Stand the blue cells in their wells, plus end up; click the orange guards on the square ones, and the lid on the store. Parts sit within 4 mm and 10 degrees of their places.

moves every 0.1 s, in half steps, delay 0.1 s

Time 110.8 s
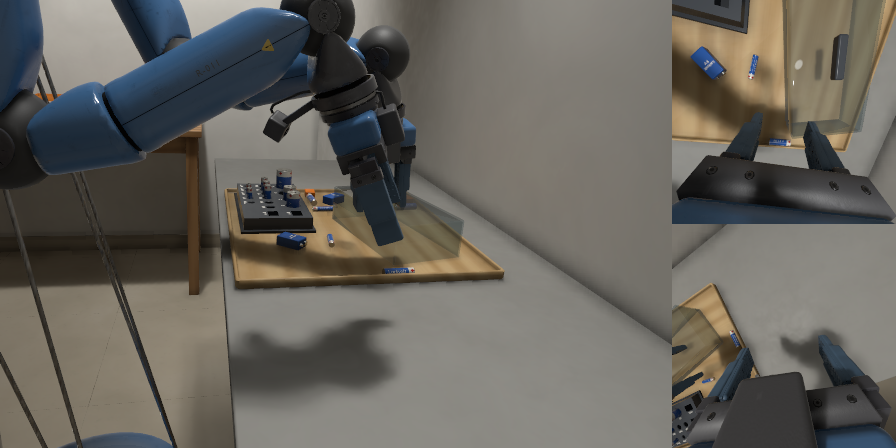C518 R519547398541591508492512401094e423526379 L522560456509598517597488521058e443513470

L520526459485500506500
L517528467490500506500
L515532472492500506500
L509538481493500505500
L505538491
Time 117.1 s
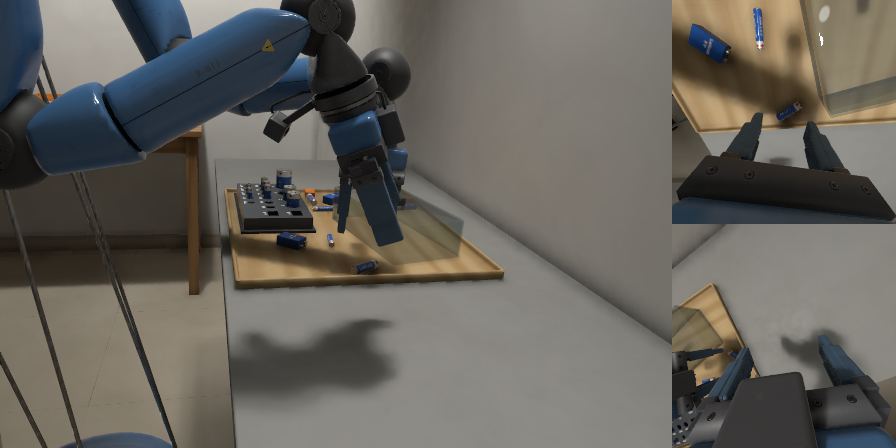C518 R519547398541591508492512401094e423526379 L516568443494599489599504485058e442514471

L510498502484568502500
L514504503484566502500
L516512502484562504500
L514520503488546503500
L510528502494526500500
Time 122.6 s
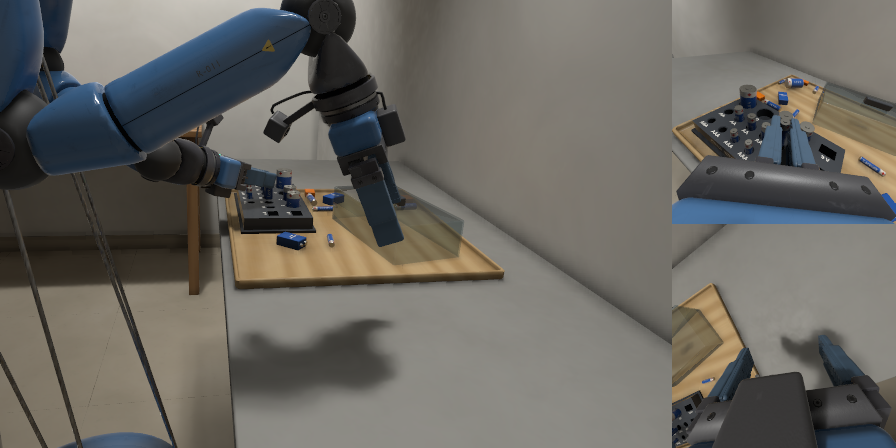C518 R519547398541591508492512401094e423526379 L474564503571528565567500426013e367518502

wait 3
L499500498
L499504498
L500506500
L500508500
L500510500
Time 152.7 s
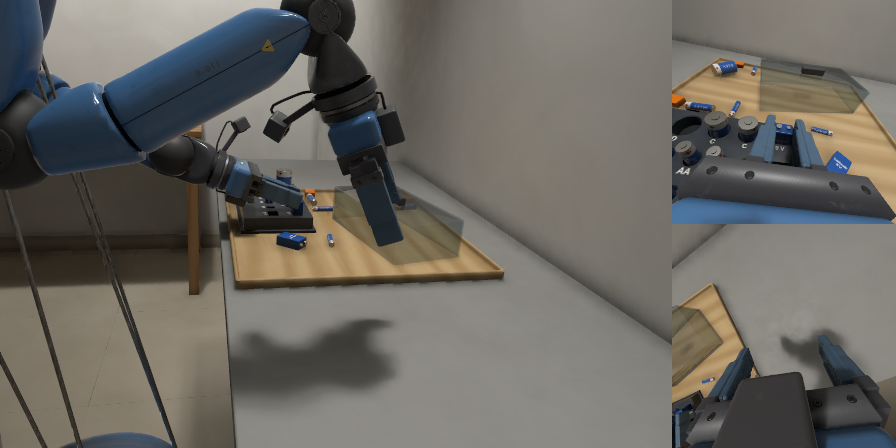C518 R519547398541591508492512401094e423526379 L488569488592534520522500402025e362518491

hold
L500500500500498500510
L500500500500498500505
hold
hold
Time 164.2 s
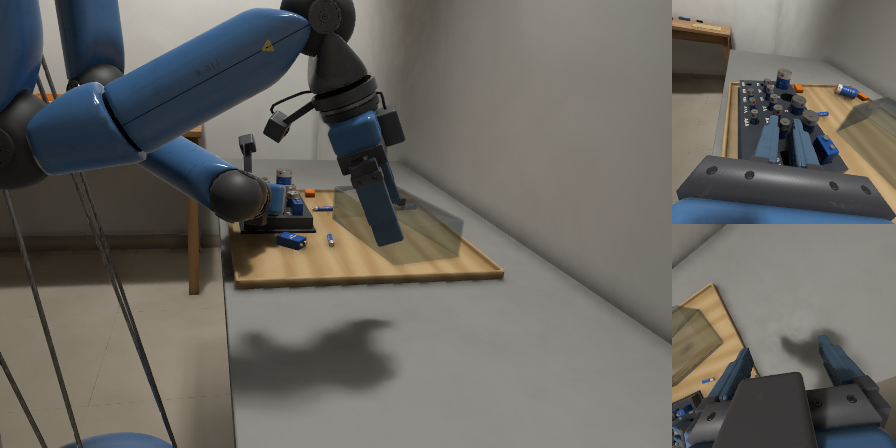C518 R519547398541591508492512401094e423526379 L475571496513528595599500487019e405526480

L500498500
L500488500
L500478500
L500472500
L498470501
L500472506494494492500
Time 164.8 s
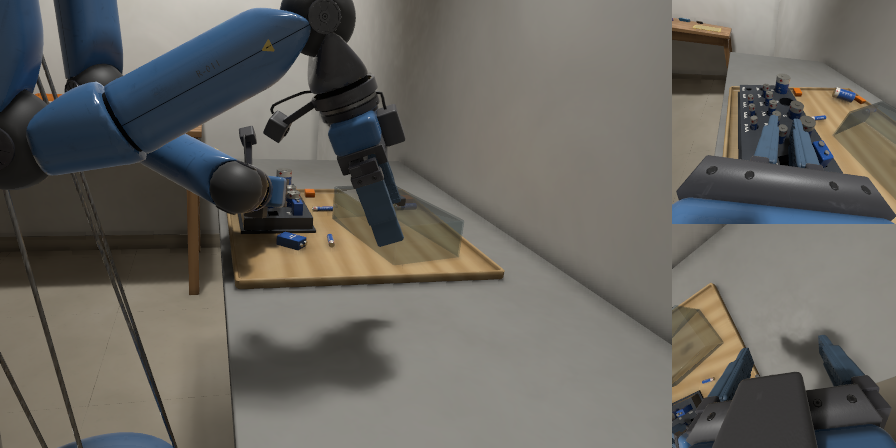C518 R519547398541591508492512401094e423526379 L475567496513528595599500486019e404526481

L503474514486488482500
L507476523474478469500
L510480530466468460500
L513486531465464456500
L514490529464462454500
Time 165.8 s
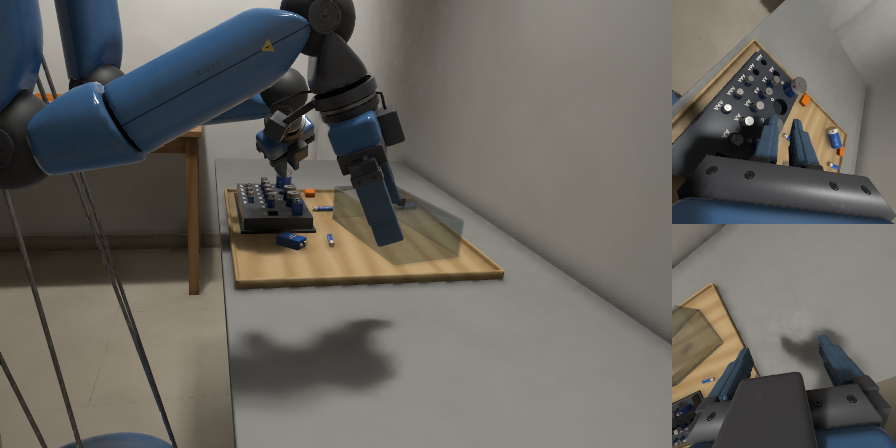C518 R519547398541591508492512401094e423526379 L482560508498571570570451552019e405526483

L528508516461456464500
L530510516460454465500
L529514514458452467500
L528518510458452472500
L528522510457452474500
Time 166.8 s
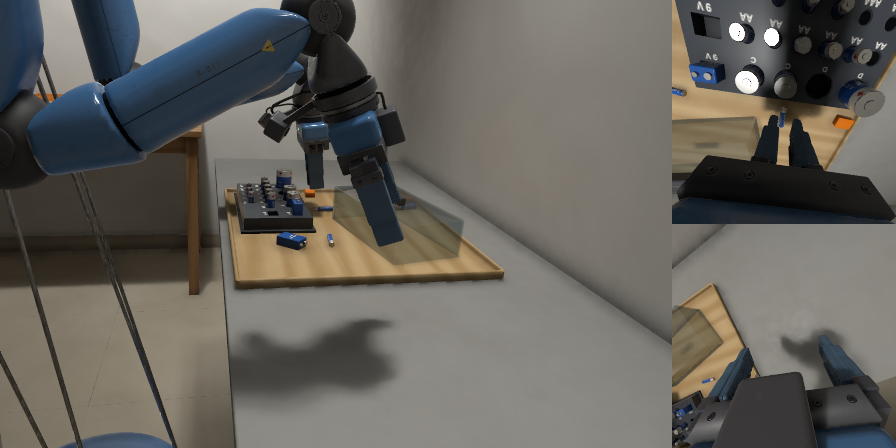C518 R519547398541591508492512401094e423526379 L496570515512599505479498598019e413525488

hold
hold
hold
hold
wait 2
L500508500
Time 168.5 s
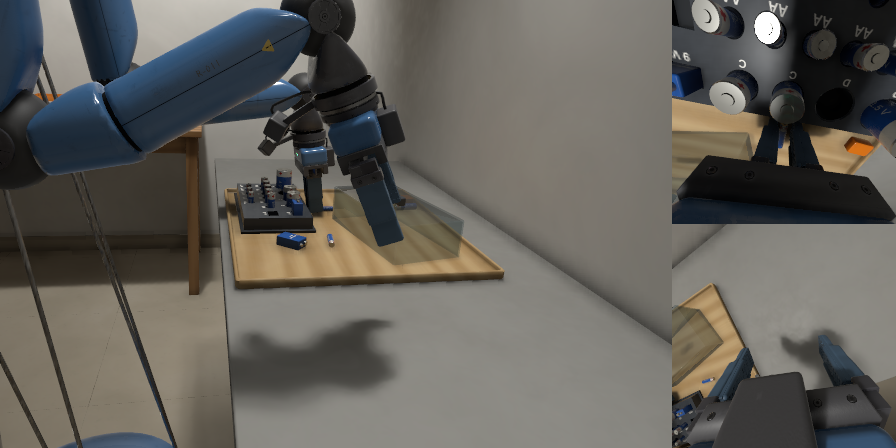C518 R519547398541591508492512401094e423526379 L496582515513599503476500597019e412525488

L500500500502498499481
hold
L500500500500500500500
hold
hold
hold
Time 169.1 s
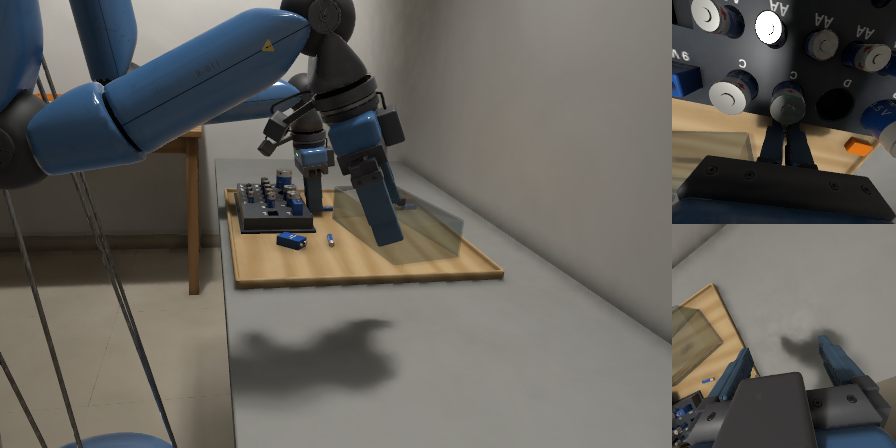C518 R519547398541591508492512401094e423526379 L496582515513599504475500597010e412525488

L500488500497496499500
L500468500493490499500
L494454502482476499500
L490450506469460498500
L482450508458450498500
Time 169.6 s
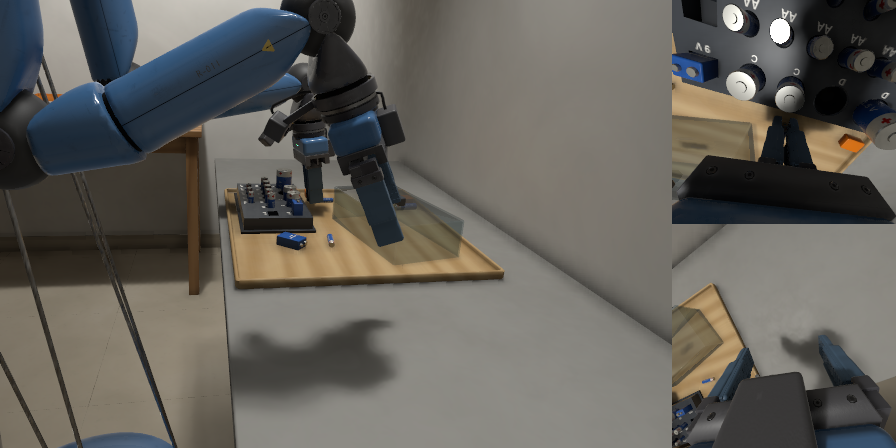C518 R519547398541591508492512401094e423526379 L495576515514599498466507594009e412525489

L473454507452446498500
L468458507450446499500
L464462506449448502500
L459466506447450502500
L457470505447452502500
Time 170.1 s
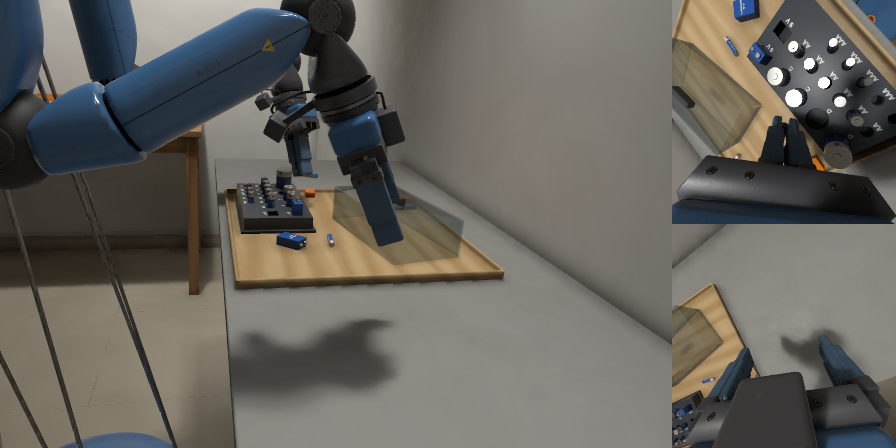C518 R519547398541591508492512401094e423526379 L488564517525590465428542555009e409525491

L457474505447452502500
L457478505447452502500
L457482505444452501500
L460486508444452501500
L463490509444454501500
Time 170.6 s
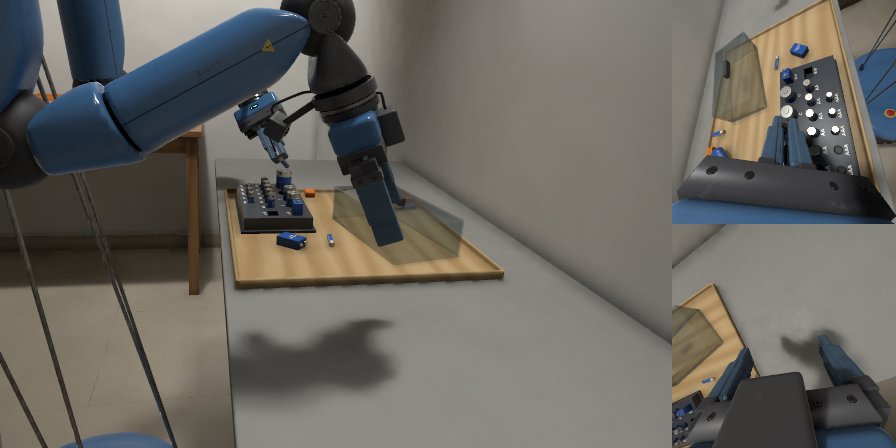C518 R519547398541591508492512401094e423526379 L477557518544568442415553498009e402526488

L463494511444454501500
L466502512444454501500
L468508511444454501500
L470514510442456502500
L471524508444458501500
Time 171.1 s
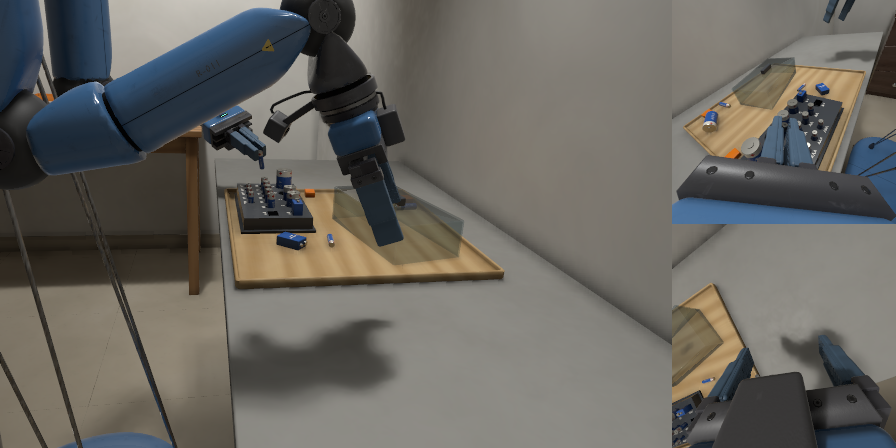C518 R519547398541591508492512401094e423526379 L466556521572535440431534437009e398526481

L477532503455468501500
L487536499471480503500
L495530498486490502500
L497516499
hold
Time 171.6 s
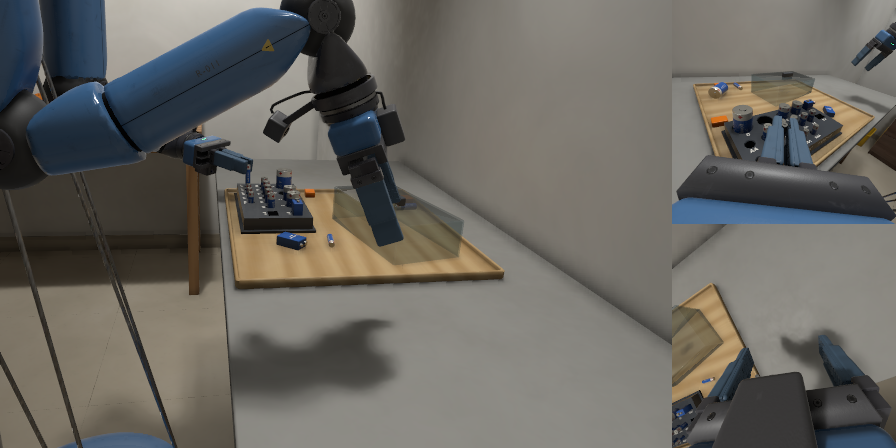C518 R519547398541591508492512401094e423526379 L460564522588513455454501411009e398526476

hold
hold
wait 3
L501500502498500501500
L502504504
L501506502499502503500
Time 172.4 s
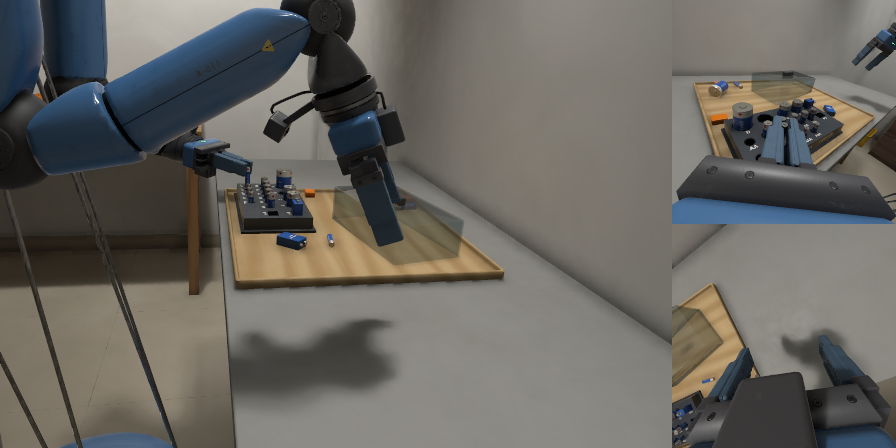C518 R519547398541591508492512401094e423526379 L460565523588513455454500411009e398526476

L500510500
L500510500
L500510500
L500510500
L500510500
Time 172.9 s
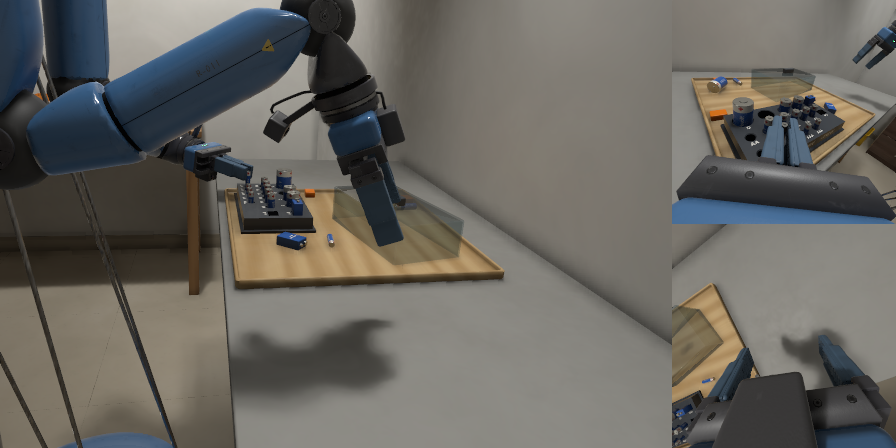C518 R519547398541591508492512401094e423526379 L460567523588514454453499411009e398526478

L500510500
L500512500
L500512500
L500510500
L500506500
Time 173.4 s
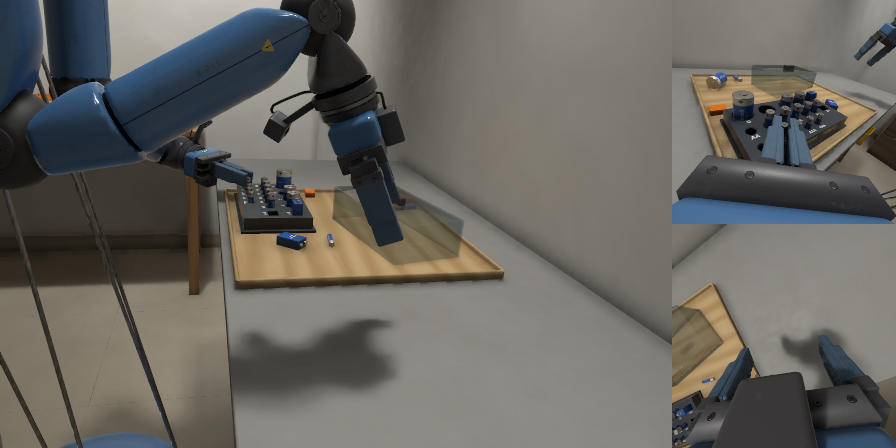C518 R519547398541591508492512401094e423526379 L460570523588514454453499411009e398526479

hold
hold
L498500501500500500525
hold
L500498500
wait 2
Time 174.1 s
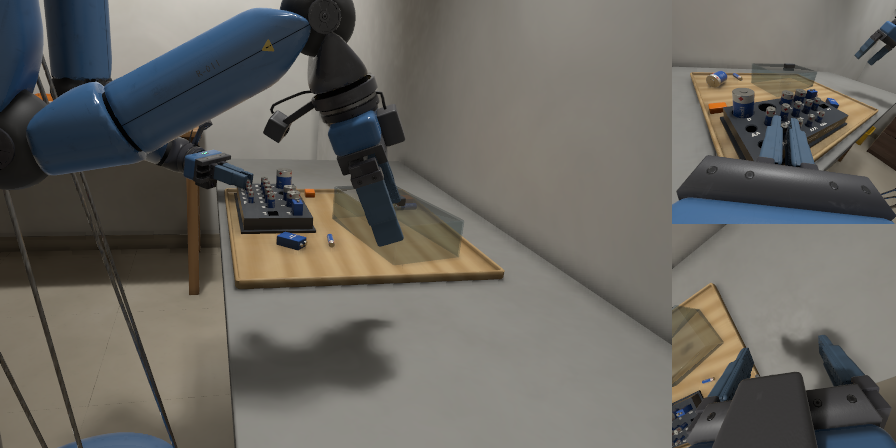C518 R519547398541591508492512401094e423526379 L460571523588514454453499411019e398526480

hold
L500498500
L500482500
L502462499
L514458488499508509500
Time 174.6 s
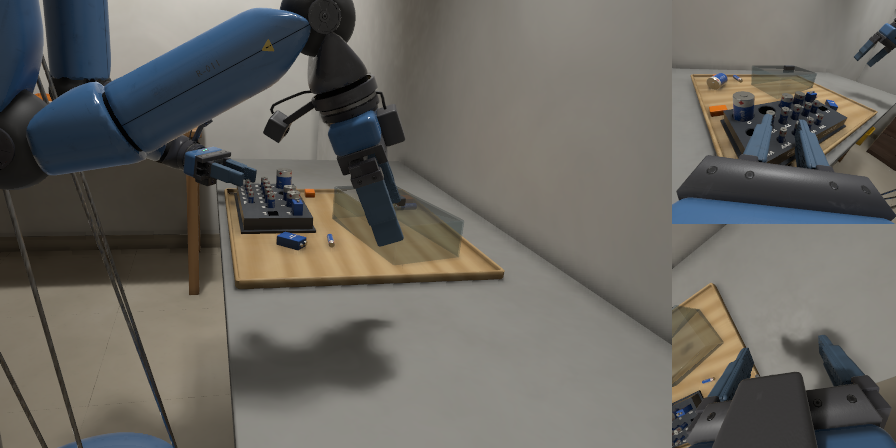C518 R519547398541591508492512401094e423526379 L460568523588514454454499411034e398526479

L531462474500518522500
L542470461503524533500
L548478450507524543500
L548486443513522547500
L544490439517520547500
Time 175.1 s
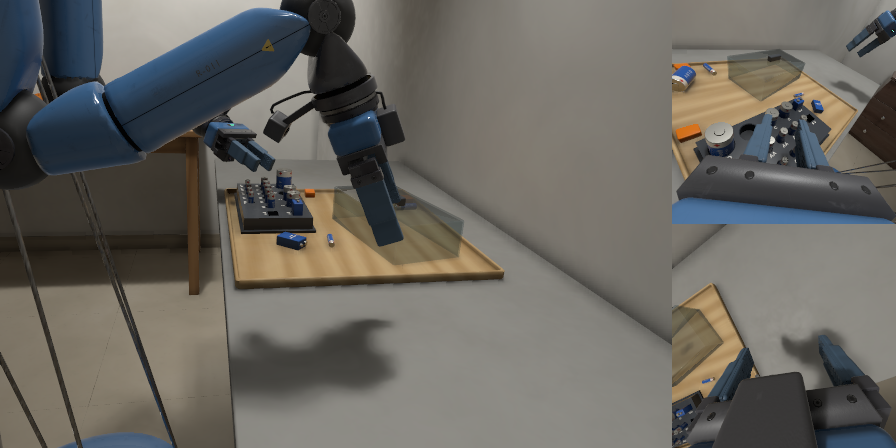C518 R519547398541591508492512401094e423526379 L471560513570539441440487421034e396526477

L539494436521516545500
L534498436525514544500
L529502434527512539500
L526504431528510536500
L523504430530506531500
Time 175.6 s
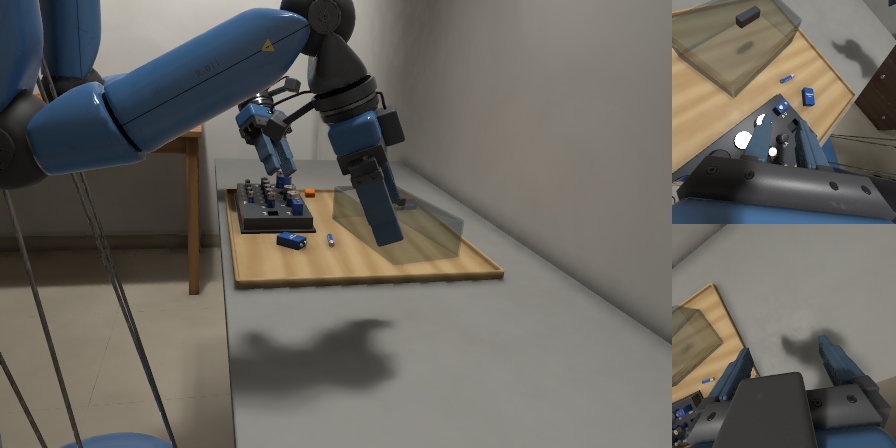C518 R519547398541591508492512401094e423526379 L481559495538575446437478425034e394526480

L523506430531506528500
L522512428532504526500
L522516428532502526500
L525520429534498525500
L526524431537494526500
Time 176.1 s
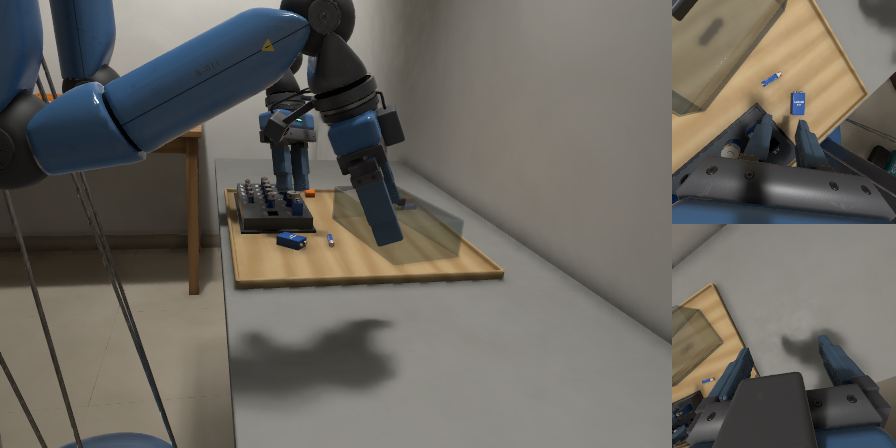C518 R519547398541591508492512401094e423526379 L486562478515594469439484422034e401526484

L523530436539488525500
L519534447538484523500
L512536465526486515500
L505534485511492506500
L501522497503498503500
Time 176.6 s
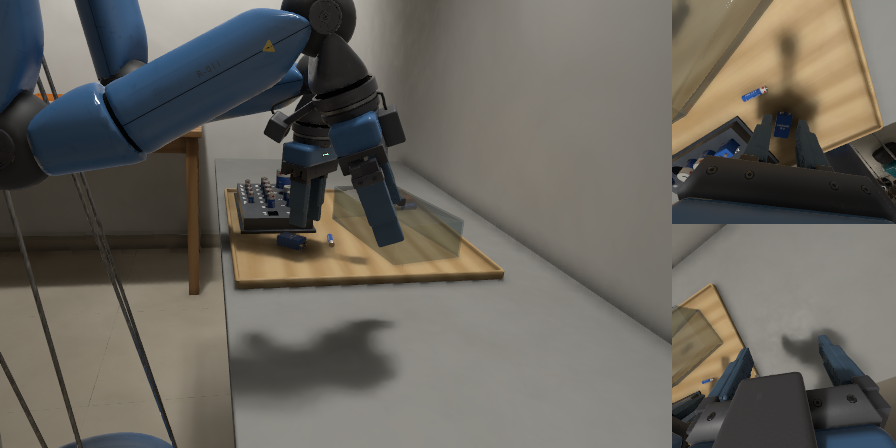C518 R519547398541591508492512401094e423526379 L492571462495600502450499413034e418524479

L498508501
L498500501499500498500
hold
hold
hold
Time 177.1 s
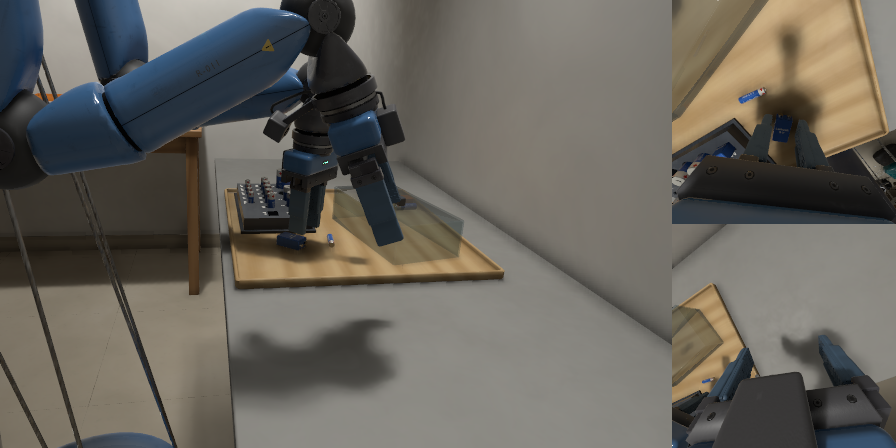C518 R519547398541591508492512401094e423526379 L492574462494600503451500413034e418524479

hold
L500508500
L501518497501500502500
L501526497501502502500
L499526498
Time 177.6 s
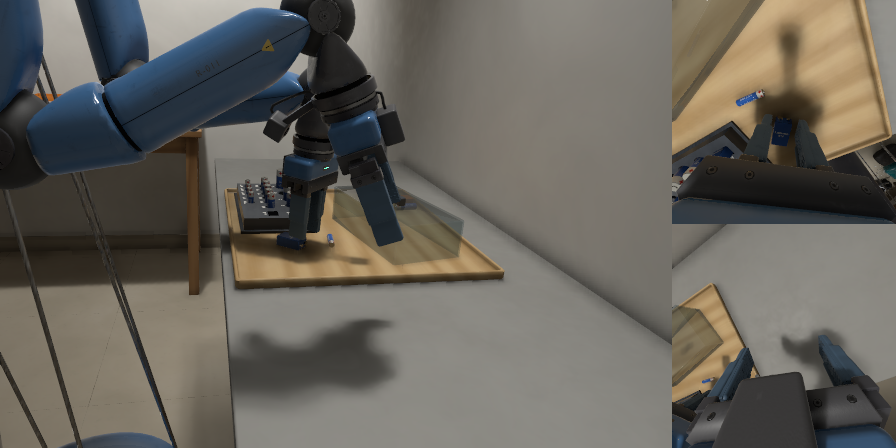C518 R519547398541591508492512401094e423526379 L493576462494600504451500413034e419524479

L497522499
L500518500
L500512500
L500506500
hold
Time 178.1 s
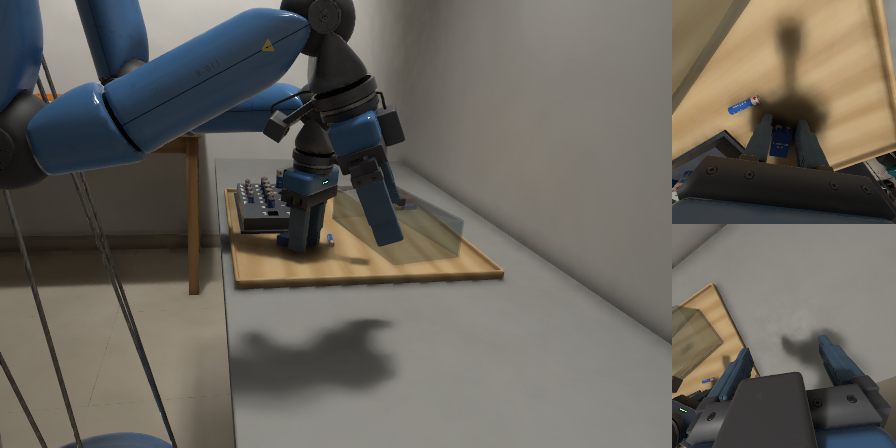C518 R519547398541591508492512401094e423526379 L492582461494600504451500413034e419524479

hold
L500500500
hold
hold
hold
L500500500500500500466
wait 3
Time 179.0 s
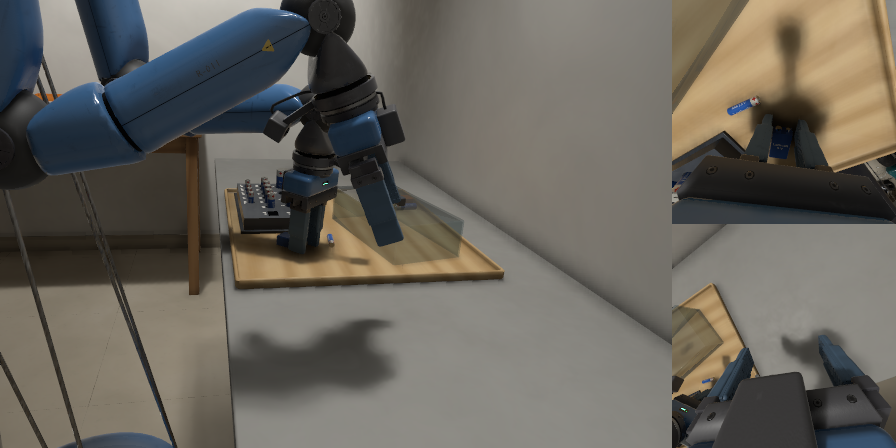C518 R519547398541591508492512401094e423526379 L492582461494600504451500413033e419524479

hold
hold
L496492502500504500500
L492478501503510501500
L484472502509524501500
L474476506516544502500
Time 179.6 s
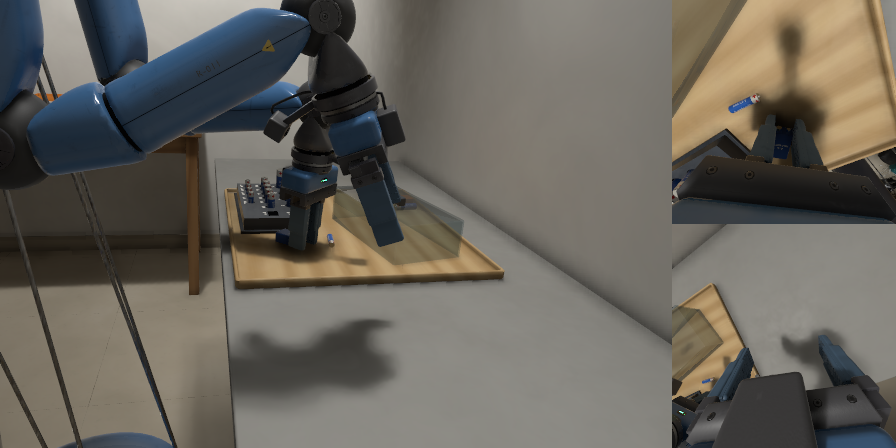C518 R519547398541591508492512401094e423526379 L492580462494600505447501415025e418524479

L469480513523558503500
L466484518526564506500
L468486522527566508500
L472488527530566509500
L475488530531566511500
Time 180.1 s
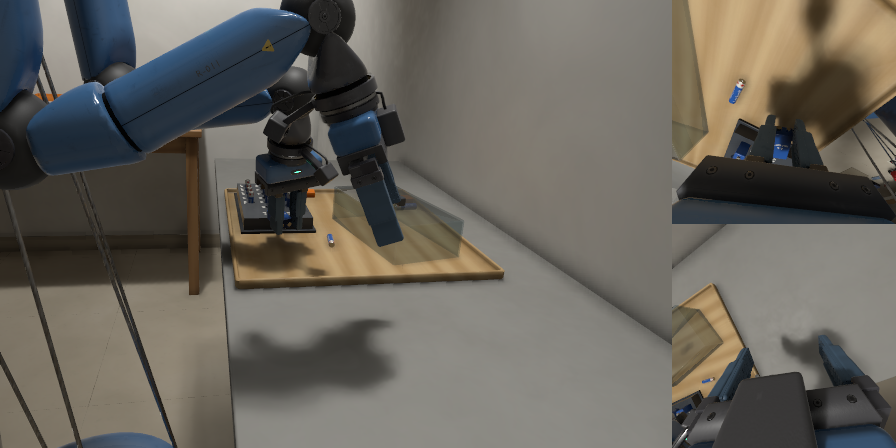C518 R519547398541591508492512401094e423526379 L485575465497597525415511449025e411525479

L479486533531564513500
L482486535532564515500
L487486536535564518500
L489484537538560519500
L491482536538558519500
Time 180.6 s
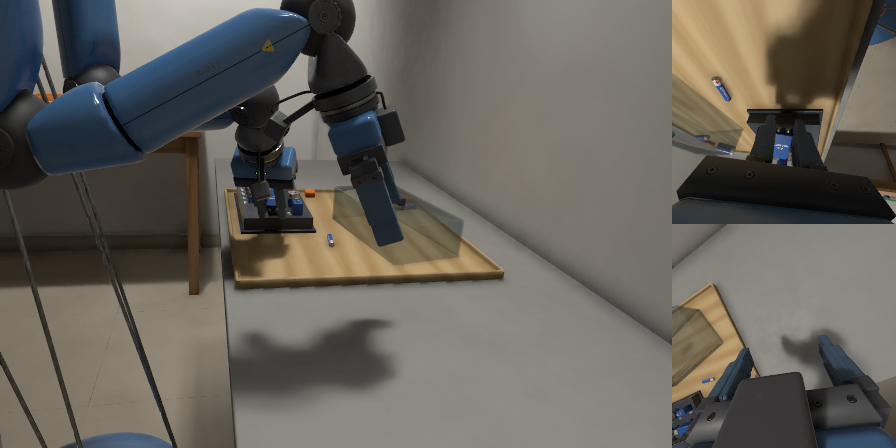C518 R519547398541591508492512401094e423526379 L478571475512584553402502518025e402526482

L496480536539558521500
L497480536541558522500
L500478532544556523500
L502476532547552524500
L505476528547550526500
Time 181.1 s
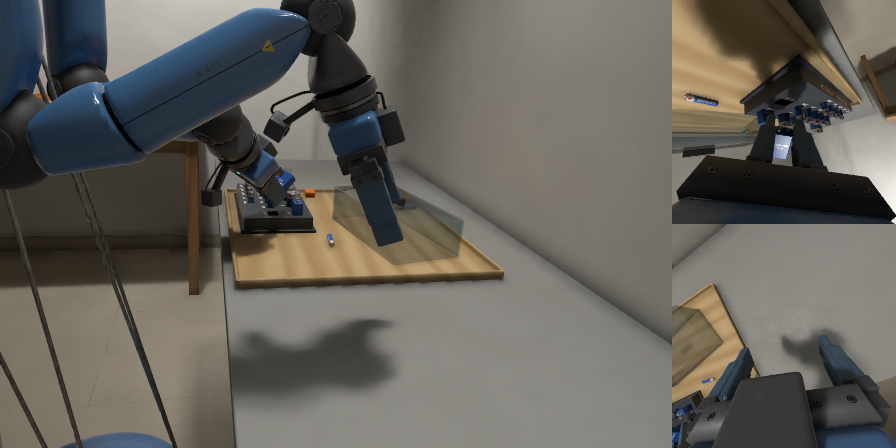C518 R519547398541591508492512401094e423526379 L477565484531564570428468561025e393526488

L505476524549550525500
L507476521550548527500
L508476518552544526500
L508476514554544525500
L508478510555542527500
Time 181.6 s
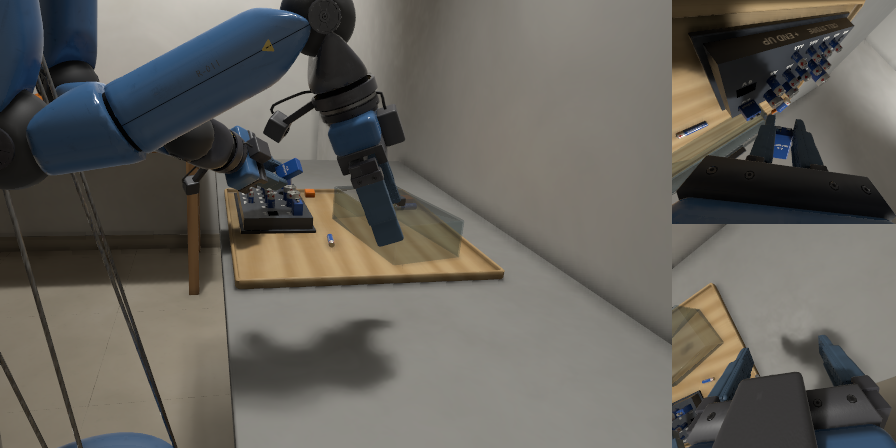C518 R519547398541591508492512401094e423526379 L479559491552540575472425559025e385524494

L507478506555540529500
L507480501557538528500
L507484497558538526500
L507486495559536528500
L503490492561534527500
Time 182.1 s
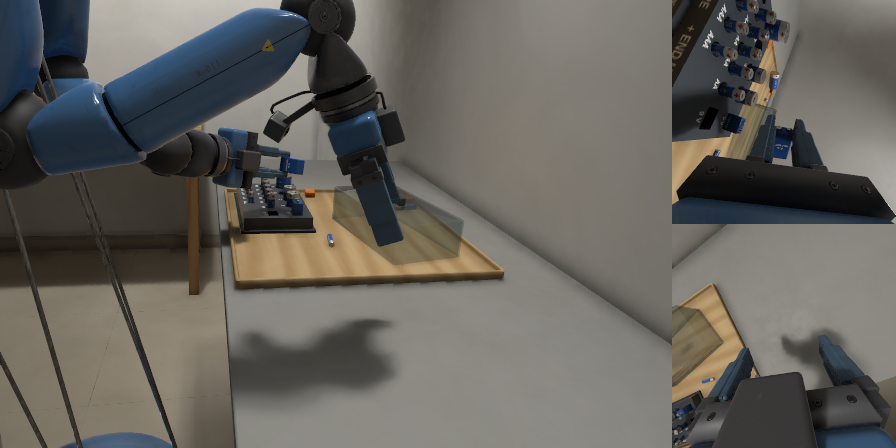C518 R519547398541591508492512401094e423526379 L481553492573518566511402514025e377522500

L502492490563532526500
L502498488563530526500
L499500487563528526500
L497504488563528526500
L495508487565528525500
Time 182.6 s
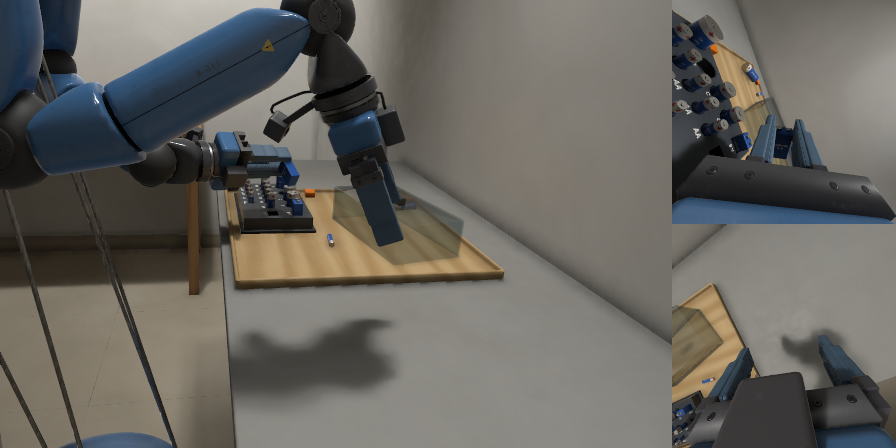C518 R519547398541591508492512401094e423526379 L482552489587505548531419451025e370519504

L493514488565526525500
L490518491565524525500
L489520494564522523500
L488522496561520522500
L490524498549516519500
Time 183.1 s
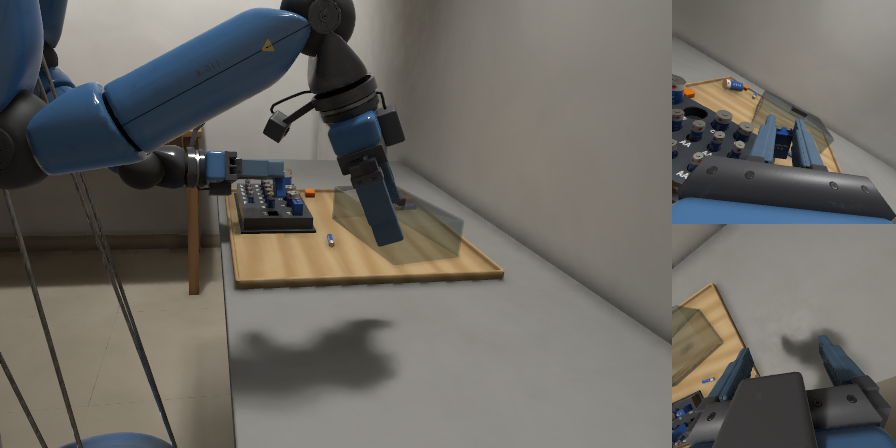C518 R519547398541591508492512401094e423526379 L480556487595504530529466411025e362516505

L495530498531510511500
L497524499515504505500
L500510500505502502500
hold
hold
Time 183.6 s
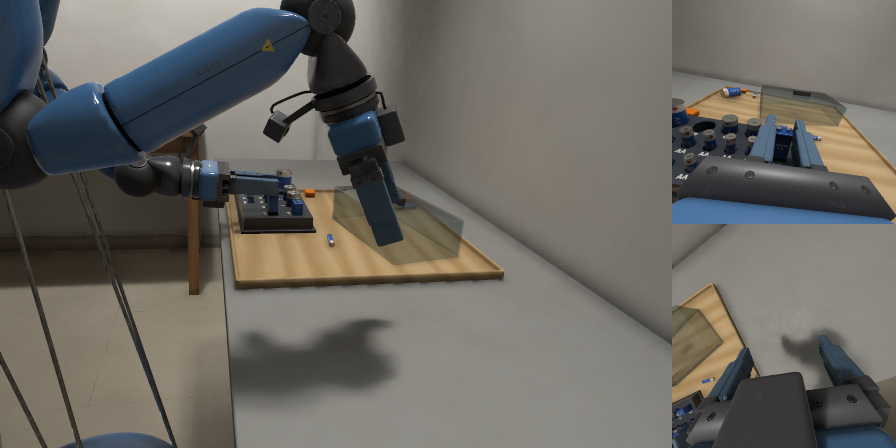C518 R519547398541591508492512401094e423526379 L478562486597507521521500402025e360515502

hold
hold
hold
L500500500
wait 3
L500502500
L500506500500498500500
L500508500
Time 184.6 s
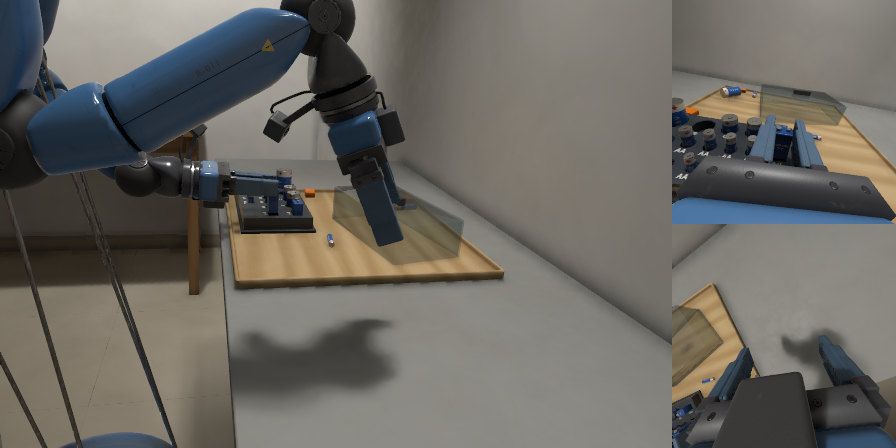C518 R519547398541591508492512401094e423526379 L478563486597507521521500402025e360515502

L500510500
L500510500
L500510500
L500510500
L500510500
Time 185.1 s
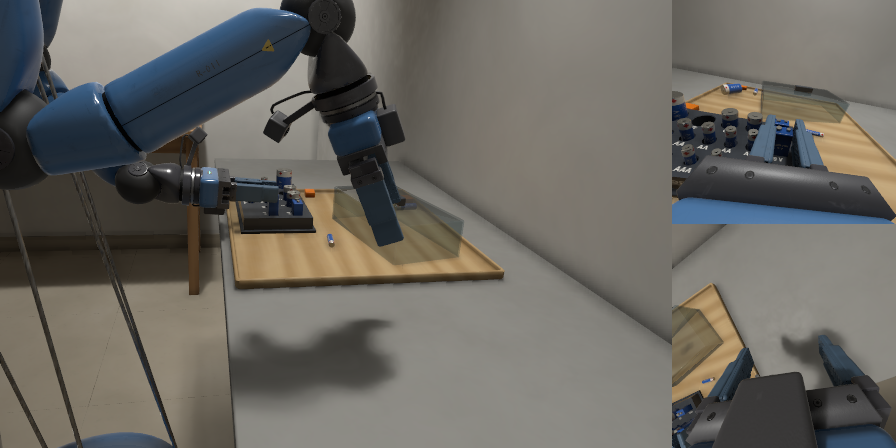C518 R519547398541591508492512401094e423526379 L478566486597507522522500402025e361516502

L500512500
L500512500
L500510500
L500508500
hold
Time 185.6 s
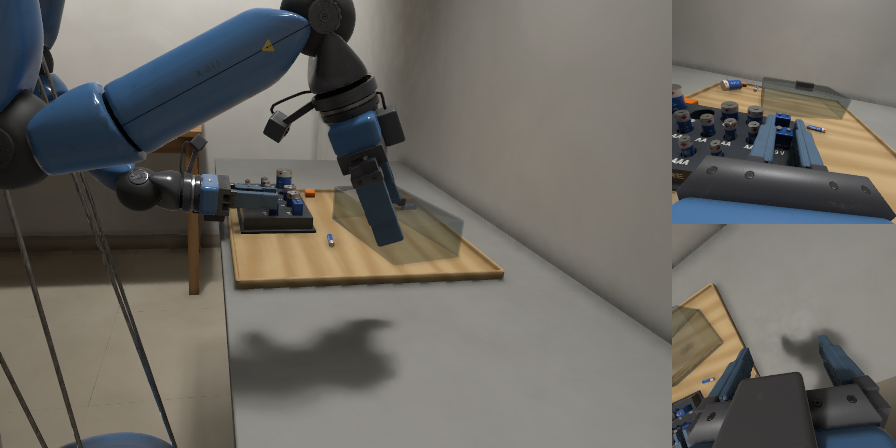C518 R519547398541591508492512401094e423526379 L478568486597507522522500402025e363517501

hold
L500500500500500500515
hold
hold
hold
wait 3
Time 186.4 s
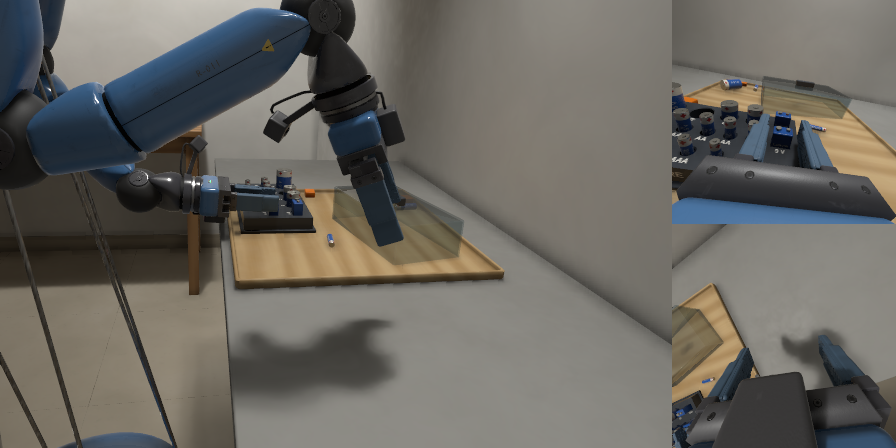C518 R519547398541591508492512401094e423526379 L478569486597507522522500402040e363517501

L500492500
L500484500
L498480501
L498480501
L504482505494498502500
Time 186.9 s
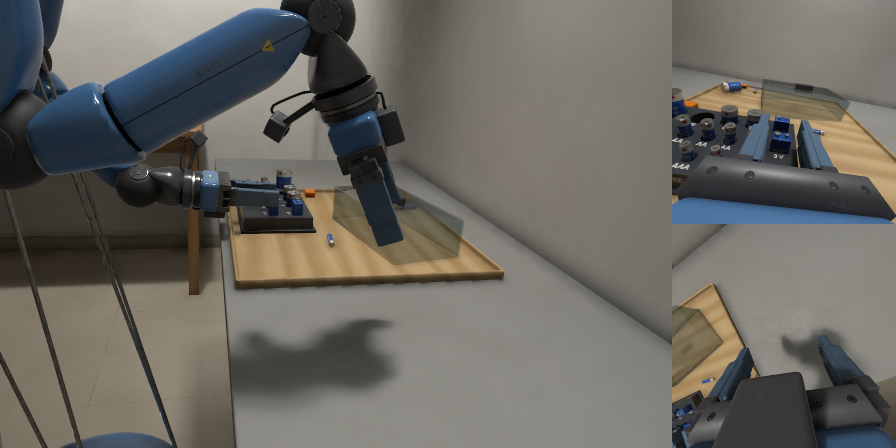C518 R519547398541591508492512401094e423526379 L478566486597507522522500402040e362516501

L510484509488494503500
L513486512484492502500
L515486515480490504500
L519484525473484503500
L524480533466478501500
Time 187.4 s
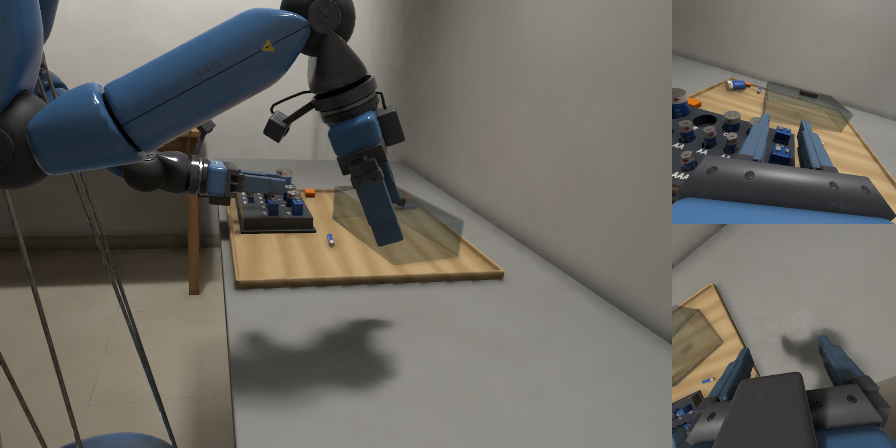C518 R519547398541591508492512401094e423526379 L481562489596513526528489405040e360516499

L531476543458472502500
L537474552451468501500
L539476558449464497500
L540478559449464497500
L538486560447464498500
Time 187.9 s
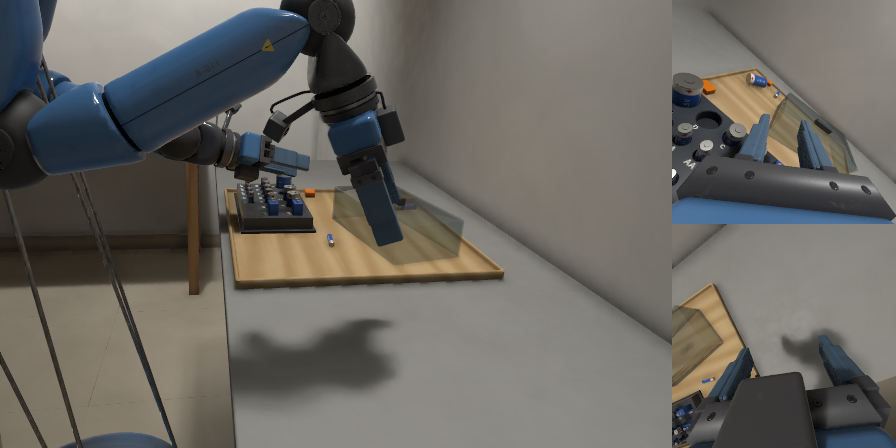C518 R519547398541591508492512401094e423526379 L490556502586527543551453428040e363519490

L538494560445466499500
L538502556444468501500
L540508550443470504500
L544514544440474505500
L546520539438476506500
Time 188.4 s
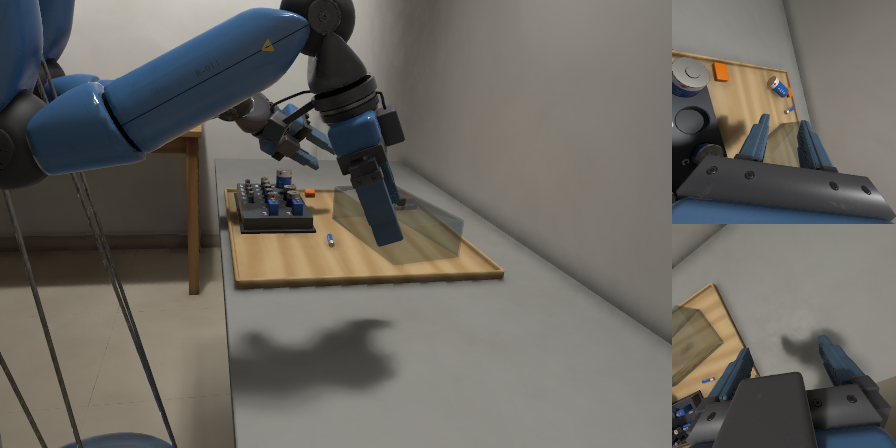C518 R519547398541591508492512401094e423526379 L501555518571551548566428479040e379524482

L548522532438478506500
L548522528435482505500
L546520528433484506500
L545518529433482506500
L539514532436480507500
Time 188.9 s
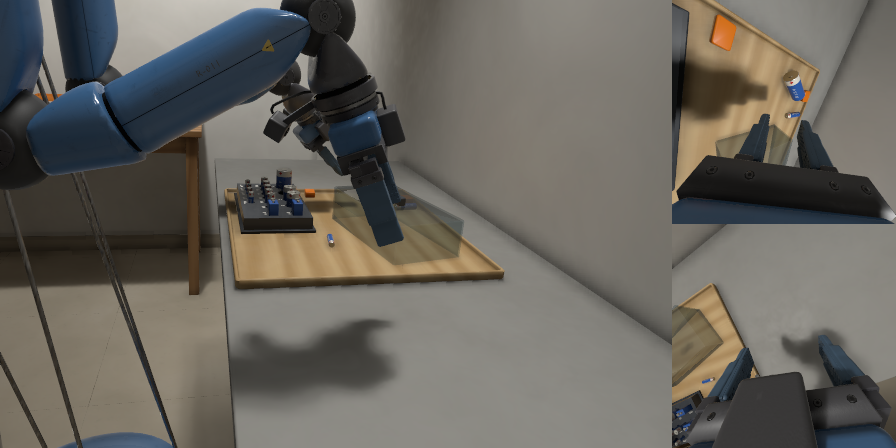C518 R519547398541591508492512401094e423526379 L514561527561577521568436535040e404526486

L536512535436476507500
L532512541438472508500
L526510543442470511500
L520510544448468511500
L515514541456468509500
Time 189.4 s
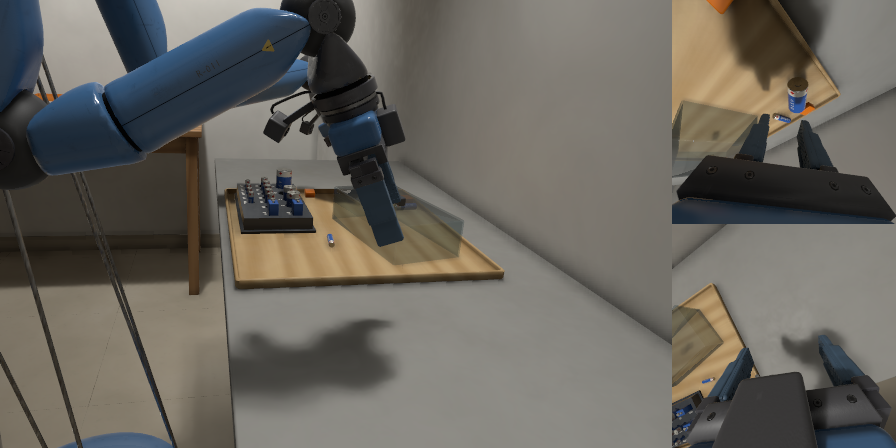C518 R519547398541591508492512401094e423526379 L523564537555583489559471575040e425520502

L510520528471478508500
L504524516485488506500
L500518506
L500506500500498500500
hold
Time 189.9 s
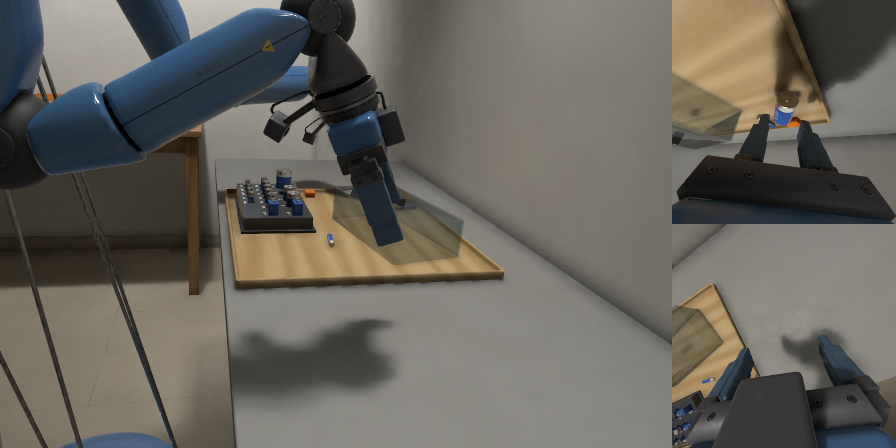C518 R519547398541591508492512401094e423526379 L526569545553581475542500591040e432516510

hold
hold
hold
hold
L498510501
L498522501
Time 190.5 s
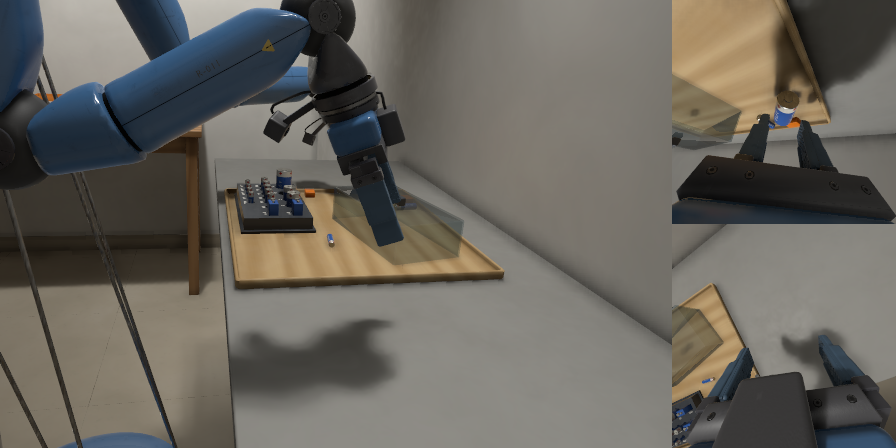C518 R519547398541591508492512401094e423526379 L526570545553581475542500591040e432516510

L499528503
L501530502
L500526500
L498520501
L498514501
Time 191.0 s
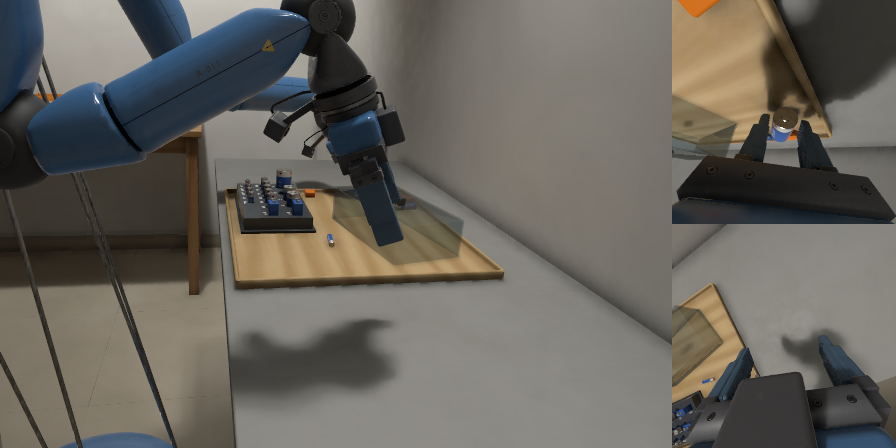C518 R519547398541591508492512401094e423526379 L526577545553581475542500591040e433515510

L500508500
hold
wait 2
L500500500500500500460
hold
hold
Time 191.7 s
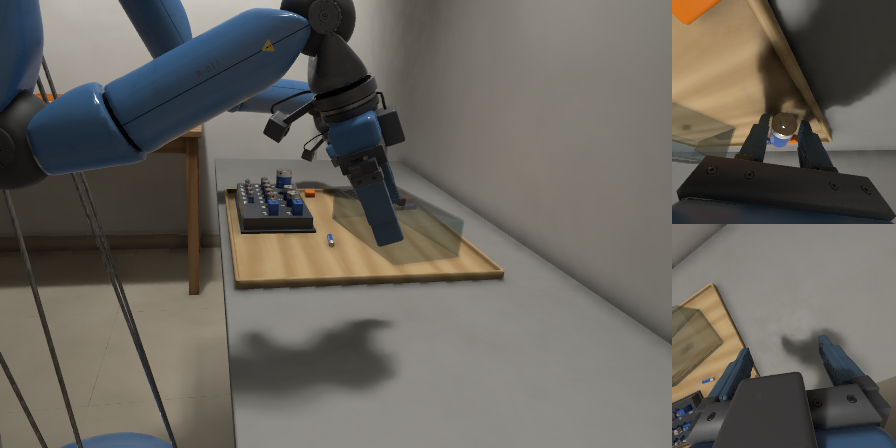C518 R519547398541591508492512401094e423526379 L526579545553581475542500591040e433515511

hold
hold
hold
L497490499
L494476496503502503500
L482470488513508510500
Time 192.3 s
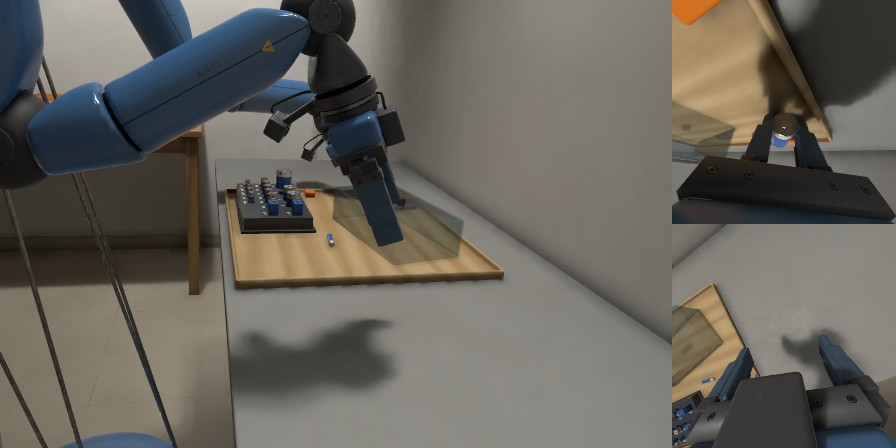C518 R519547398541591508492512401094e423526379 L526579545553581475542500591032e433515511

L467472477525516520500
L454474472536522529500
L444474469543526536500
L442472470548526538500
L440472471550526538500
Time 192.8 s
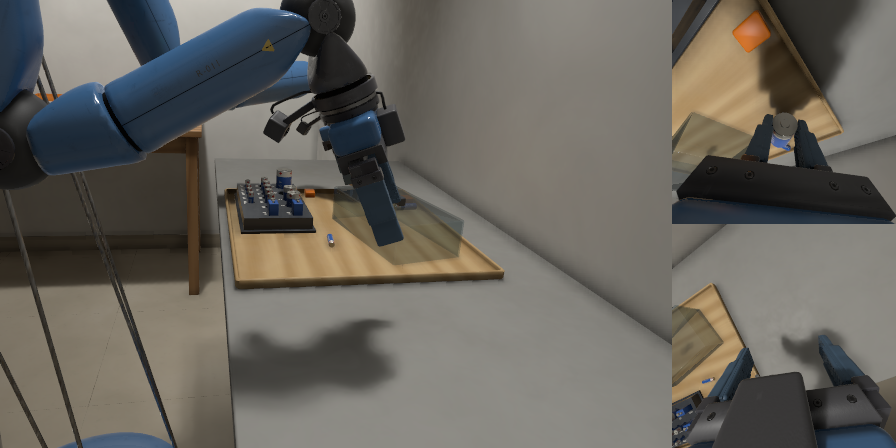C518 R519547398541591508492512401094e423526379 L517572540535593489555489583032e429519502

L439474469548526538500
L439474467548526538500
L439474467550526538500
L437476468551528540500
L437478468549528540500
